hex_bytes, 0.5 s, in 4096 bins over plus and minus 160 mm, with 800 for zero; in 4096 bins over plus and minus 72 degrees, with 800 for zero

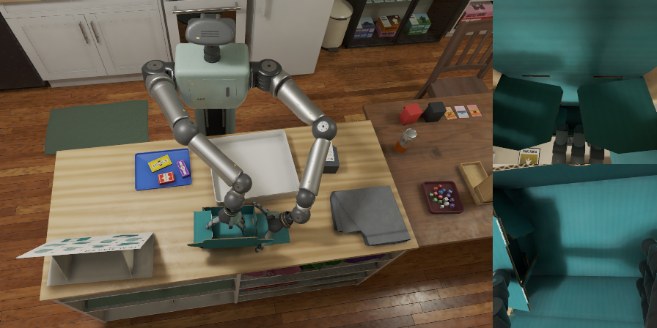R -18 1505 548, -13 99 -10, 99 13 6, 126, tips 0 -77 144, 23 74 147, 0 74 147, -23 74 147. L 103 1543 561, -76 65 -1, -1 -3 -100, 126, tips 0 102 125, 23 -102 129, 0 -103 129, -23 -103 128. Base. Camera 1584, 4 87 49, 100 -4 0

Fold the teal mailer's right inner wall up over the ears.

80280080180080080005C80082380C8008008008008008008008008008048008EC8087FF7EC00080077287F8008A18628008A1857800800800800800800
